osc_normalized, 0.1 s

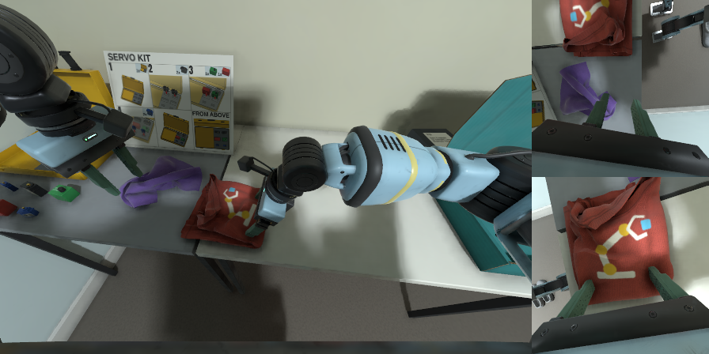R 459 26 25, 8 42 -90, 98 -18 0, 95. L 451 271 165, 1 0 -100, -91 42 -1, 40. Base. Head 0 49. Camera 231 0 422, 66 0 -75, 0 -100 0

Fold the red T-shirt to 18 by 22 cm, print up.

[0.002, -0.064, 0.000, 0.010, 0.009, 0.010, -0.73, 0.000, 0.000, 0.000, 0.000, 0.000, 0.000, 0.28, 0.000, 0.000, 0.000, 0.000, 0.000]
